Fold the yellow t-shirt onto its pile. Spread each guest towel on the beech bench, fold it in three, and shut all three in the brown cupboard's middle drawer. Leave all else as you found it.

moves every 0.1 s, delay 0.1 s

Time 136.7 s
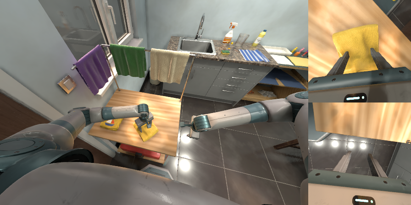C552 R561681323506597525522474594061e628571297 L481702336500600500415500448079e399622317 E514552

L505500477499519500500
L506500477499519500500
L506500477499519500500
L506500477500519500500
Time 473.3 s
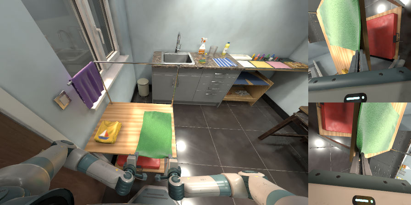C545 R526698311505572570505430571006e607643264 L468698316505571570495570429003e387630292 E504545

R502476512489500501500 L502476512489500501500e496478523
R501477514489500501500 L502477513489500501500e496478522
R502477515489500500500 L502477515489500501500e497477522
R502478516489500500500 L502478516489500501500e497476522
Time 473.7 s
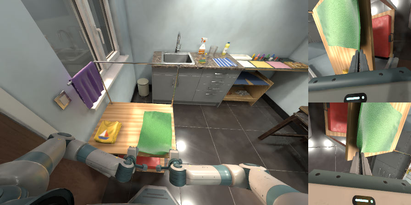C545 R527690316504581559506441580006e609639272 L468690320504580560494560420003e385622301 E504545

R502479518489500501500 L502479518489499501500e498475523
R503481519489500501500 L503481519489500500500
R503483521489500501500 L503483520488500500500
R503484522489500501500 L503484522488500501500
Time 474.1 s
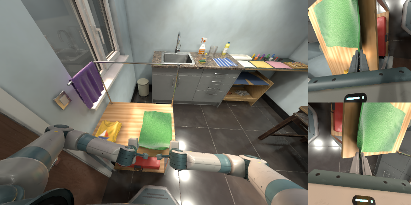C545 R528684322503587549506451587006e609634279 L469684326503587549494550413003e384614307 E504545

R503486523489500501500 L503485523489500501500
R503487524489500501500 L503486524489500501500
R503489525489500501500 L503489524489500500500
R503490525489500501500 L503491525489500500500
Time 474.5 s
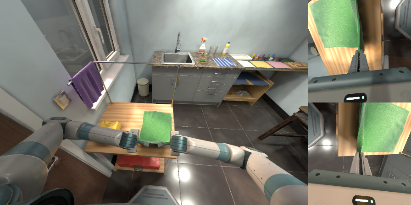C545 R529680330503592538507462592006e609629286 L469680334502592538493538408003e384606313 E504545

R503492525489500501500 L503492526489500500500
R503493526489500501500 L504494527489500501500
R503496526489500501500 L504496527489500501500
R504498527489500501500 L504498527489500501500
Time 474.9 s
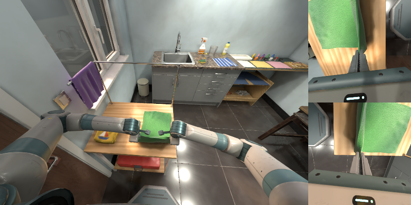C545 R530679338502596526507474596006e608624293 L471679342502596527493527404003e386601318 E504545

R504500527489500501500 L503499527489500501500
R503501527489500501500 L503501526489500500500
R503503526489500501500 L503502526489500500500
R503505526489500501500 L503505526489500500500
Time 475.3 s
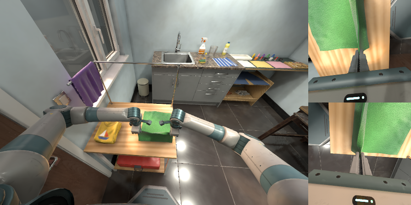C545 R530679346501599516507484599006e606622297 L471679350501599516493516402003e388598321 E504545

R503508525490500501500 L503507525489500501500
R503509524490500501500 L503509525489499501500e522495514
R503511523490500501500 L503511523489500501500
R503512523489500501500 L503513522489500501500
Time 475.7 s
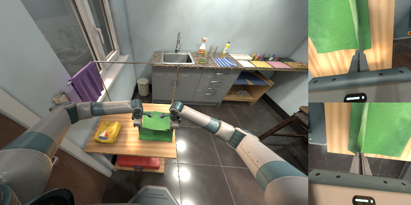C545 R531682354500600502507498600006e600618303 L472682359500600502493502400003e396596325 E504545

R503514522489500501500 L503514521489500500500
R503516520489500501500 L503515521490500500500
R503517519490500501500 L502517519490500501500
R502518517490500501500 L502518517490500501500
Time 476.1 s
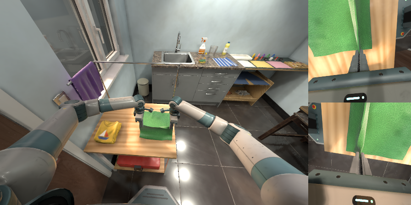C546 R532687361499600491507509599006e595617307 L473687365500600491493491401003e402596328 E504545

R502520515490500501500 L502520516490500501500
R502520514490500501500 L502521514489500501500
R502522513490500501500 L501522512489500501500
R501522511490500500500 L501522510490500501500
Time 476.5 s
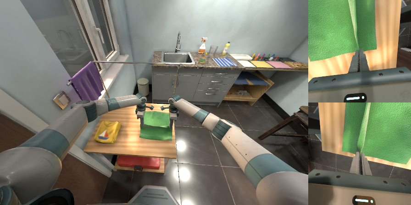C546 R533693366498598479507521598006e586615311 L474693370499598479493479402003e412599330 E504545

R501521508491500500500 L501521508491500501500
R501518506492500500500 L501518506492500501500
R501514503494500500500 L501514503493500501500
R501511501495500500500 L500511501495500501500
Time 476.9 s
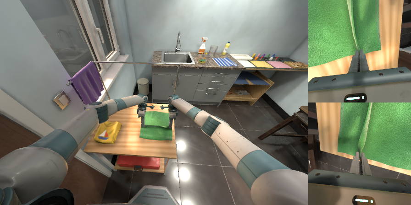C546 R533701369497595468507532594006e571613317 L474701373498595468493468405003e429603331 E504545

hold
hold
hold
L500500498
